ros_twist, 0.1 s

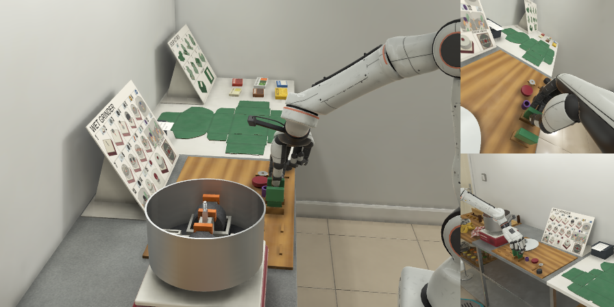R 534 -322 865, 13 3 -99, 17 -98 0, 8, tips 21 53 177, 33 82 178, 10 82 178, -14 57 86, -30 57 77. Base. Camera 264 991 1541, 27 -87 -41, -95 -30 1

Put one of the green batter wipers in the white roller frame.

twist: {linear: {x: 0.000, y: -0.005, z: 0.041}, angular: {x: 0.00, y: 0.00, z: 0.00}}
gripper: {position: 0.000}
thumb: {thumb_x: 0.000, thumb_y: 0.000, thumb_z: 0.000}
index: {index_x: 0.000, index_y: 0.000, index_z: 0.000}
middle: {middle_x: 0.000, middle_y: 0.000, middle_z: 0.000}
ring: {ring_x: 0.000, ring_y: 0.000, ring_z: 0.000}
little: {little_x: 0.000, little_y: 0.000, little_z: 0.000}
cmd_vel: {linear: {x: 0.000, y: 0.000}, angular: {z: 0.00}}
